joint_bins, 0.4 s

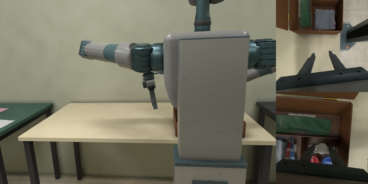R joints 85 43 -121 134 -128 71 -75, 439 -202 39, 17 0 -98, -7 -100 -1, 57. L joints 101 55 -116 139 -98 64 3, 409 214 156, 0 -17 -98, -99 -16 3, 61. Torso joints 757. Base. Camera -833 147 535, 97 13 -23, 12 -99 -4

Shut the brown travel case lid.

130 128 127 129 129 128 129 114 129 128 128 128 129 128 128 141 142 128 128 128
